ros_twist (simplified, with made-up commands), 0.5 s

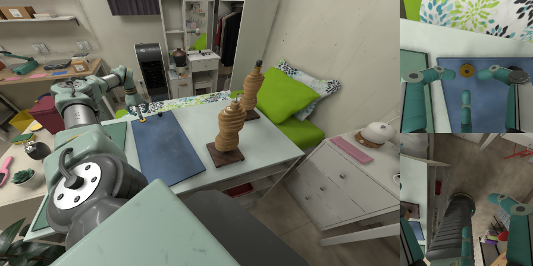R 572 -259 349, 0 0 -100, -70 -71 0, 131, tips 0 -112 126, 47 27 146, -47 27 146. L 309 752 50, 0 0 -100, 99 17 0, 44, tips 0 31 132, 26 -15 132, -26 -15 133. Base. Head 43 45. Camera 84 58 543, 51 48 -71, 68 -73 0

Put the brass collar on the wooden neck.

right_twist: {linear: {x: 0.000, y: 0.000, z: 0.000}, angular: {x: 0.00, y: 0.00, z: 0.00}}
right_gripper: {position: 0.131}
right_thumb: {thumb_x: 0.000, thumb_y: 0.000, thumb_z: 0.000}
right_index: {index_x: 0.000, index_y: 0.000, index_z: 0.000}
right_middle: {middle_x: 0.000, middle_y: 0.000, middle_z: 0.000}
left_twist: {linear: {x: -0.001, y: -0.002, z: -0.034}, angular: {x: 0.00, y: 0.00, z: 0.00}}
left_gripper: {position: 0.044}
left_thumb: {thumb_x: 0.000, thumb_y: 0.000, thumb_z: 0.000}
left_index: {index_x: 0.000, index_y: 0.000, index_z: 0.000}
left_middle: {middle_x: 0.000, middle_y: 0.000, middle_z: 0.000}
cmd_vel: {linear: {x: 0.000, y: 0.000}, angular: {z: 0.000}}
head: {pan: 0.00, tilt: 0.00}
